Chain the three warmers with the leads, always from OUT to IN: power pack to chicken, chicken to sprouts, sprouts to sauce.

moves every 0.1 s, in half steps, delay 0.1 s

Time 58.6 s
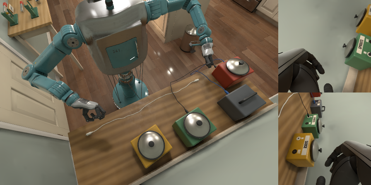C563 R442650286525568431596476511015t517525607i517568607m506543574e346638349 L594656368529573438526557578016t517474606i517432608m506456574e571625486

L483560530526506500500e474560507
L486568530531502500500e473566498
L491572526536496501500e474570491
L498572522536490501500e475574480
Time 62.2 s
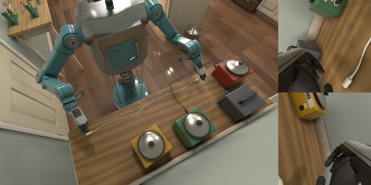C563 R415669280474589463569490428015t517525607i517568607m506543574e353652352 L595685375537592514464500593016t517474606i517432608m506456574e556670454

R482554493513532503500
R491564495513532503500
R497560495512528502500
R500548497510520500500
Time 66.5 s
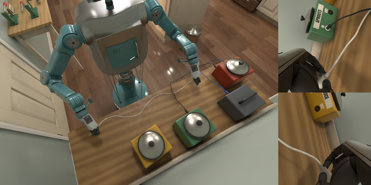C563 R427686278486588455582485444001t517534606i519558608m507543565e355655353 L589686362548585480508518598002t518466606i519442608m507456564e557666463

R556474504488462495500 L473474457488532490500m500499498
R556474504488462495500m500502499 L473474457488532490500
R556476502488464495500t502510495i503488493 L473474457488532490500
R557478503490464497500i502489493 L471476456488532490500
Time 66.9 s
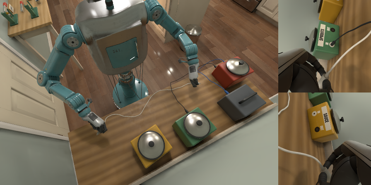C563 R438681278500585447592479467002t517534606i518558608m507544563e355652350 L584681353548580464529524593002t518466606i519442608m507455563e561663462

R560478505490464497500t501509496 L470478455489532491500
R562478507488464498500t502509496i498490494 L468478453492532491500
R565480509490462500500 L467478452492532491500t501490496i502512494e527482468
R570482513489462501500 L462480451495532491500t501491496i502511494
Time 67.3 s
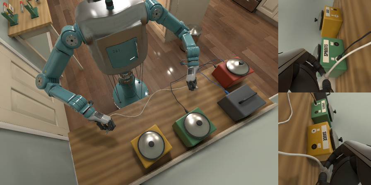C563 R453676280518580442597477498002t518534606i519558608m507545563e359649342 L577675341543573446554527580002t518466606i519442608m507455563e569658456

R573484516490464502500t501510495i502489493 L457484449499530489500
R579488523492464506500t501509496i502490494 L451488447505528488500t501490495
R584492530491464511500 L443492446509526489500
R590496535490466512500 L436496442515524489500t501491496
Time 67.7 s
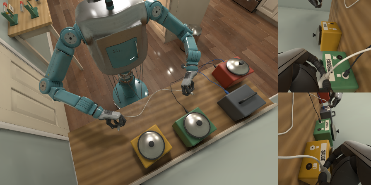C563 R468674284529577443596481522002t518534606i519558608m507545563e367649336 L568672331537571440570521568002t518466606i520442608m507455563e572656447

R594498540490466515500 L427500440517522488500
R592502542490468518500 L421504438517522488500t501490495i501511493
R589504539492470516500t502511495i501487492 L419508441517520488500t501491496i501510494
R571504533493474512500t501509496i500489493 L428508452516516490500t501489495i501512492
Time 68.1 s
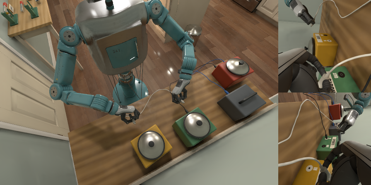C563 R488674292533576445589494545002t518534606i520558608m507545563e383651328 L552673318534575443581507558003t518466606i519442608m507455563e570657427

R549504525495480509500 L445508463511512493500t502487494i502514491
R525502513t501509496 L470504480505506497500
R509502505 L489500494t501491496i502510494
hold
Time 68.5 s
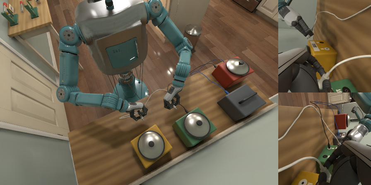C563 R497674296535577446583500556002t518534606i518558608m507545563e394651325 L542674312534577446585499552002t518466606i519442608m507455563e566657414

hold
hold
R501512496506498505500 L503514497506500505500
R504526493514498509500 L505528491514502509500
R509540489520498514500 L509542486521502512500
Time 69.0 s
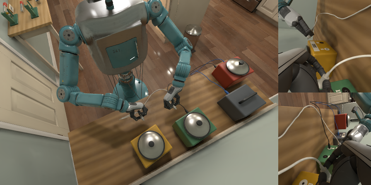C563 R497675296535578448583500556002t518534606i518558608m507545563e395651325 L542675312533578447585500552003t518466606i518442608m507455563e565657413

R510552488524496517500 L508550484526500516500
R510556485528496520500 L508556484529500518500
R511556483526498519500t501510496i502488493 L510556482529500518500
R512548482521498515500t501512494i503486491 L511550480524500515500
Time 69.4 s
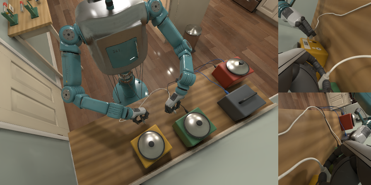C563 R499687294524591465581501558002t518534606i518558608m507545563e407649323 L544688309521591464586500551003t518466606i518442608m507455563e562654404

R514540483517498511500t502515493i504484489 L511542480518502510500t502489495i503512492
R513526485511498506500t502514493i504485490 L511528483511502506500t502487494i503514491
R509518486t501510496i502489493m500500499 L510516485
R505506491t501508496 L506506489t501491497i502510494
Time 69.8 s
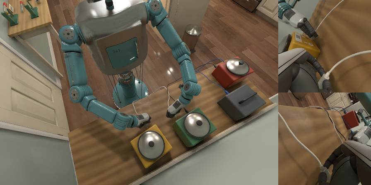C563 R501695291518595476580500559002t518534606i518558608m507545563e416648323 L546696305514596475586500550002t518466606i519442607m507455563e558652397

Rt501509497
R501500498
Lt501491496
R500500500
